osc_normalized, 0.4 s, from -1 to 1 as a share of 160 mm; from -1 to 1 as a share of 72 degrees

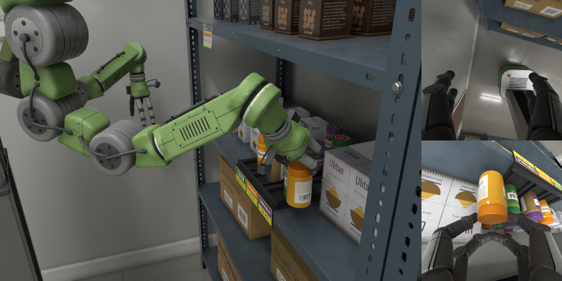R 527 -453 140, 68 19 -71, -27 96 0, 44, tips 18 -28 146, 18 32 147, -18 5 139, -18 -4 139. L 414 346 38, 0 0 -100, 0 -100 0, 126, tips 18 74 147, 18 -74 147, -18 -74 147, -18 74 147. Base. Camera 8 -985 496, 44 81 -39, 87 -49 -4

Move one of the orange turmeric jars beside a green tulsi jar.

[-0.012, -0.027, -0.119, 0.000, 0.006, 0.062, 0.54, 0.000, 0.000, 0.000, 0.000, 0.000, 0.000, 0.000, 0.000, 0.000, 0.000, 0.000, 0.000, 0.001, -0.003, 0.001, 0.000, 0.000, 0.000, -1.00, 0.000, 0.000, 0.000, 0.000, 0.000, 0.000, 0.000, 0.000, 0.000, 0.000, 0.000, 0.000, 0.000, 0.000, 0.000]
